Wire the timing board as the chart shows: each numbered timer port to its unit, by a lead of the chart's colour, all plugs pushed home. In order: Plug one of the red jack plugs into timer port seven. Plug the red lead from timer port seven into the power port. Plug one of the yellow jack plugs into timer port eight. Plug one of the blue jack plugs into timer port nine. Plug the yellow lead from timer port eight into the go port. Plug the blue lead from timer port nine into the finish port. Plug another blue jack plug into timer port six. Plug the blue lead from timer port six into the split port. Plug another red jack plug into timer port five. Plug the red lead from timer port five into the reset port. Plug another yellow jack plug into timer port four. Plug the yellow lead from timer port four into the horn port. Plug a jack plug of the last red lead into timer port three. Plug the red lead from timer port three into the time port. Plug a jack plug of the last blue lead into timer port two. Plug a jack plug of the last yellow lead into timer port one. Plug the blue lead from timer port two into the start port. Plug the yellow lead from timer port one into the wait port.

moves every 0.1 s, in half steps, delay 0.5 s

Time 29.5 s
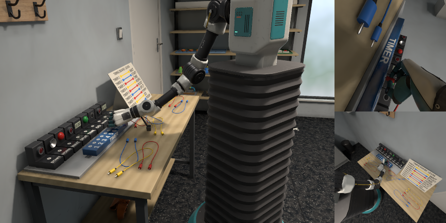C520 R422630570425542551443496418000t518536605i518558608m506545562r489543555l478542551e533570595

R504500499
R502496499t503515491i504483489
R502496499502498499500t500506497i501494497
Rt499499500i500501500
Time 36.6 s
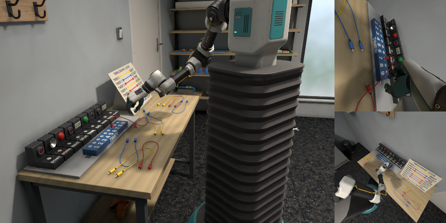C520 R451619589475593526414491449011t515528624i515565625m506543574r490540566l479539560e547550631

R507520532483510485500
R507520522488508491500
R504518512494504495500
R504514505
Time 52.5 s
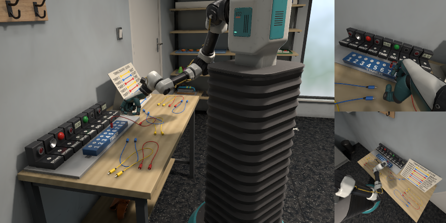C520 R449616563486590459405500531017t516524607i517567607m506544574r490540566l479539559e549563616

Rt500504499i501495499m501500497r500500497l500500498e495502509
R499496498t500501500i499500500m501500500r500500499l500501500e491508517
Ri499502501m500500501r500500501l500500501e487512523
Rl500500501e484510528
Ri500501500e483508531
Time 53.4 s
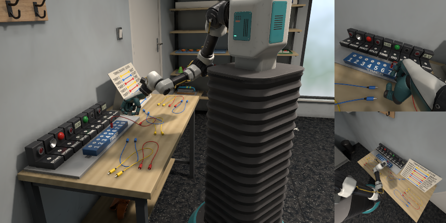C520 R449616563486590459405499531011t517529606i517566608m506543574r490540566l479539560e547566620

Re467484536
R500498497e466478534
Re468476527
Re473478521
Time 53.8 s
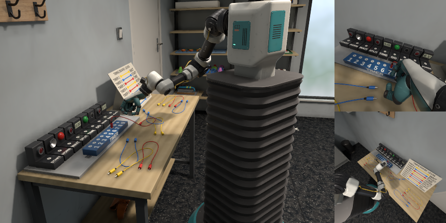C520 R449616563486590459405499531011t517529606i518566608m506543574r490540566l478539560e543567625

R500498497e483482513
hold
hold
hold
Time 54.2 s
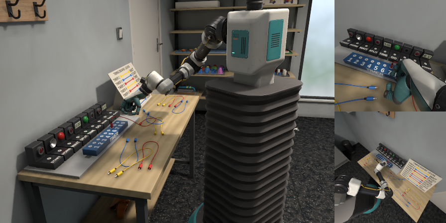C520 R449616563486590459405500531011t517529606i518566608m506543574r490540566l478539560e535564633

R502498499500502500500 B498498497
B492493489
B485486478
B480480469
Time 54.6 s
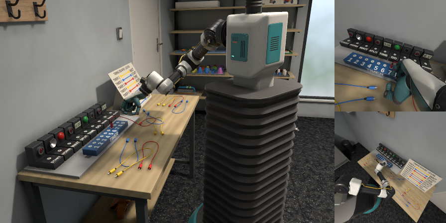C520 R449616563486590459405500530011t517529606i518566608m506543574r490540566l478539560e533561635

B476476464
B474476463
B477478466
R501496492 B482482472
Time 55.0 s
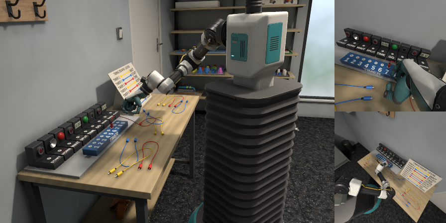C520 R450616571485590460406500534011t517529606i518566608m506543574r490540566l478539560e537561641

R498498491 B488489482
hold
hold
hold
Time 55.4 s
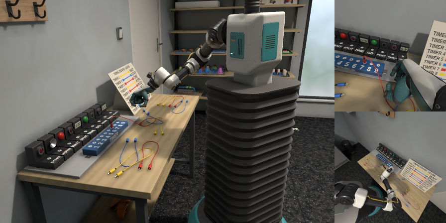C520 R459616601480590461410500544011t517529606i518566608m506543574r490540566l478539560e552562660

hold
hold
hold
hold
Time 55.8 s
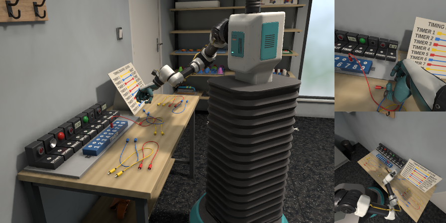C520 R462616609479590462412500547011t517529606i518566608m506543574r490540566l478539560e557563664

hold
hold
R500506497
R500518500
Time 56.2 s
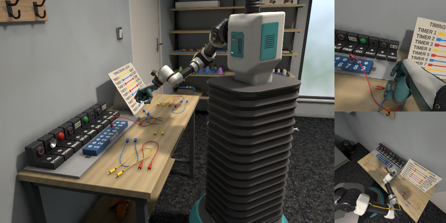C520 R461616609479590462412500547011t517529606i518566608m506543574r490540566l478539560e557562665

R500532500
R502542496
R502546496
R502544499
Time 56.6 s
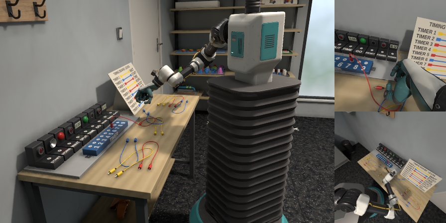C520 R461617609479590462412500547011t517529606i518566608m506543574r490540566l478539560e557563664

R502532499
R500518497
R500506497
hold
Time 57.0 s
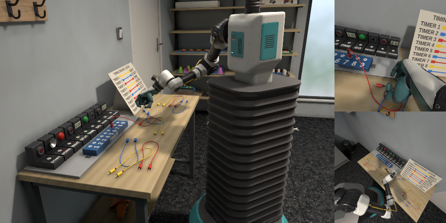C520 R461626609479590462412500547011t517529606i518566608m506543574r490540566l478539560e563575656

hold
hold
hold
hold
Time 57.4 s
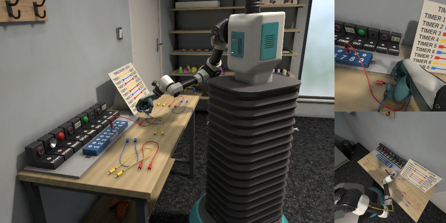C520 R462631609479590462412500547011t517529606i518566608m506543574r490540566l478539560e566579652

R500498500
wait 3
R498506494502500499500
R495516486
R491530475
R487538470502500499500
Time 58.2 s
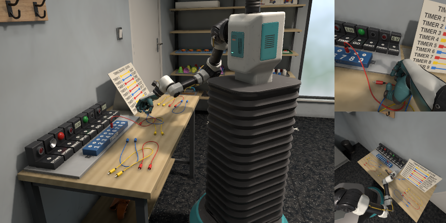C520 R462631609479590462412500547011t517529606i518566608m506543574r490540566l478539560e566579652

R488542471
R493540480
R497532490
R499524496
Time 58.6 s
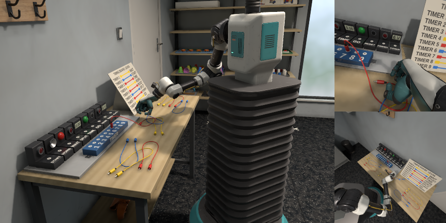C520 R460635606480590462412500547011t517529606i518566608m506543574r490540566l478539560e566585645

R502514499
R502508499
hold
hold
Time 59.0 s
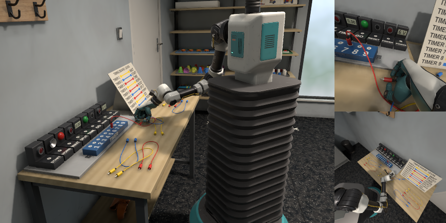C520 R459643602480591463412500547011t517529606i518566608m506543574r490540566l478539560e566591636

Rt500505500i500495500
hold
hold
Ri501495500
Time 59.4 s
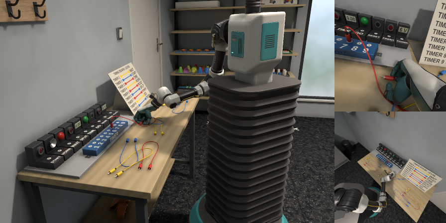C520 R459646602480591463412500547011t517529606i518565607m506543574r490540566l478539560e567592633

hold
Rt500501500i501495500
Rt500499500i500499500
Rt500502498i500497498m500500498r500501498l501500498
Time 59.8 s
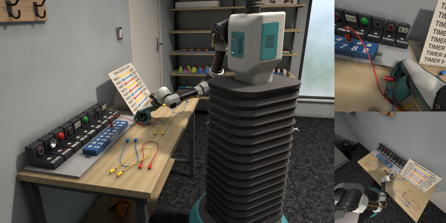C520 R459646602480591463412500547005t518533606i518562608m506543574r490540566l478539560e567592633

Rt500505497i500495497m500500497r500500497
Rt501506497i501494497m500500497r500500497l501500497
Rt500507497i501493497m500500497r500500497
Rt500507498m500500497r500500497l501500497
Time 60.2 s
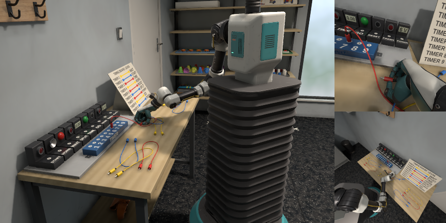C520 R458646602480591463412500547002t518533606i519558608m506543574r490540566l478539560e567592633

Rm500500497r500500497
Rm500500497r500500497l500500498
Rm500500497r500500497l500500498
R500498500t501509496i502491496m500500497
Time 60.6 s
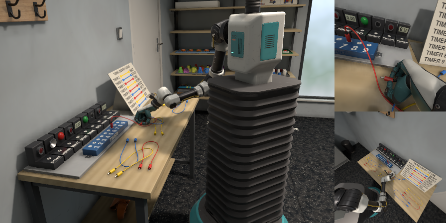C520 R458646602480591463412500547001t518534605i519557607m506543571r490540563l479539557e567592633

R500488500t501514492i503486492r499501498l500501499
R499472498t502518490i504484490m500501498l500501499
R496448498503498500500t501515492i502487493m500501498l500501499
R493430500508496501500t501510495i502491496m500501498r500501498l500501498
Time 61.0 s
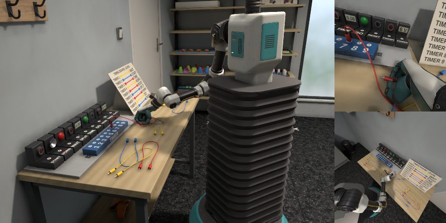C520 R459646602480591463412500547001t518535606i519557607m506544567r491540559l479539554e567592633

R487418503512490503500t500508496i501492497m500501498
R481412505516486505500r500501499l500501499
R476414508523482507500i501491496r500502499
R472422509527480509500
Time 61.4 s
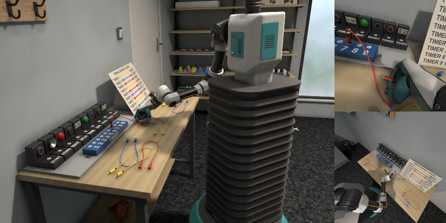C520 R458640602480591463412500547000t518535606i519557607m506544564r490541558l479540552e566591636

R469434509527478509500
R469440509527478509500
R470446508529478511500
R472452509530478510500
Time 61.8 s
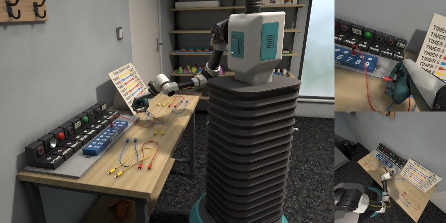C520 R455625604480594471408493539001t518535606i518557608m506545562r490542556l478541551e562586642

R470456510530478510500
R470460510527478509500
R470464510527478509500
R473468511529478511500
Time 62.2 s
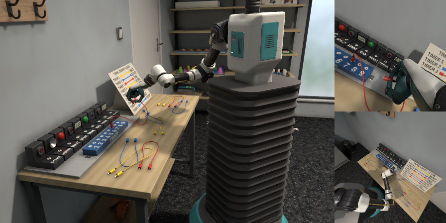C520 R448610607476596490404478519001t518535606i518557608m506545562r490543556l478542551e552580648

R472470509529478511500
R472474509529478511500t501510495i502491494
R473480511527478509500t501509496i502492495
R473482511527478509500t501510495i502490494
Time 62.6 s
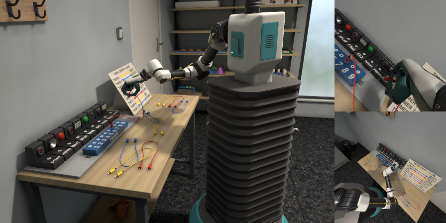C520 R441602611470595506405470497001t518535606i518557608m506545562r490543556l478542551e547576650

R473484511529478511500t500509496i501492496
R473490511529478511500t500510495i501491495
R473494511529478511500t501512494i502489494
R473496511527478509500t501510495i502491495
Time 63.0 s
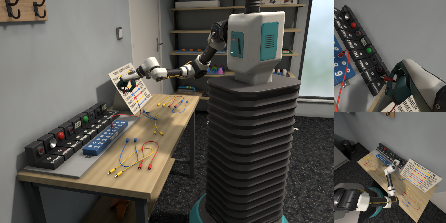C520 R434597614461590520409466475001t518535606i519557608m506545562r490543556l478542551e544575651

R473500511527478509500t501512494i501489494
R471504512529478511500t501514492i500487492
R474508512529480511500t502515491i502486491
R474512512529478511500t501511494i502490494
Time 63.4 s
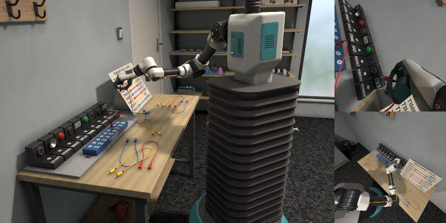C520 R427595617450581531418467453001t518535606i520557608m506545562r490543556l478542551e542574650

R474516512527478509500t501508496i502492496
R473520514527478509500t501509495i502491495
R473526514529478511500i501492496
R474532512529478511500t500511494i501490494
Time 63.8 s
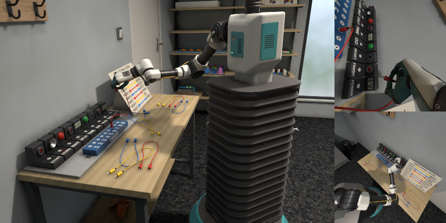C520 R421596620439570538429474434001t518535606i519557608m506545562r490543556l478542551e540576648

R477540513527480509500t500509496i501492496
R479546511525482509500
R485548509519484505500
R488544507514488505500
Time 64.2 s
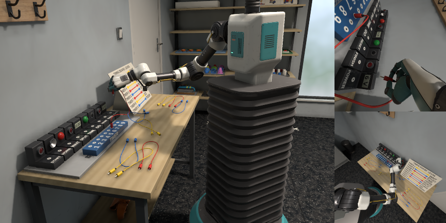C520 R414601623428557540443485419001t519535606i519557608m506545562r490543556l478542551e538578644

R495530504510494503500t501510495i502491495
R500518500t501509495i502492495
R502508499
hold
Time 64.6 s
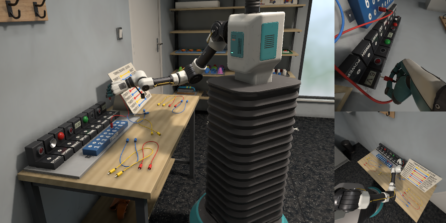C520 R409611626420545539455497411001t518535606i518557608m506545562r490543556l478542551e536581638

hold
hold
hold
R504494499
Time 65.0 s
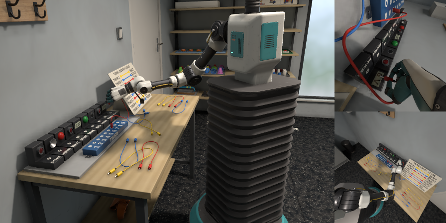C520 R407616627418543539458500409001t518535606i519557608m506545562r490543556l478542551e535582636

hold
R504494499
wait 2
R503496498500498500500
hold
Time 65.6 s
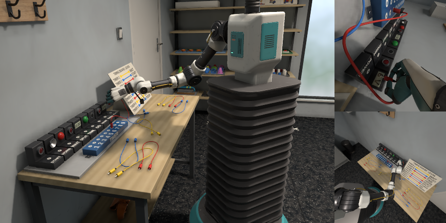C520 R407616627418543539457500409001t519535606i519557608m506545562r490543556l478542551e535582636

R504506499498500501500
R504516499495502504500
R504528499492500506500
R504532499492500506500
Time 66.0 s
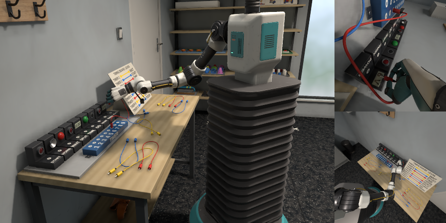C520 R408616627418543538458500409001t519535606i519557608m506545562r490543556l478542551e535582636

R504528499494500502500
R503514498
R503502498
hold
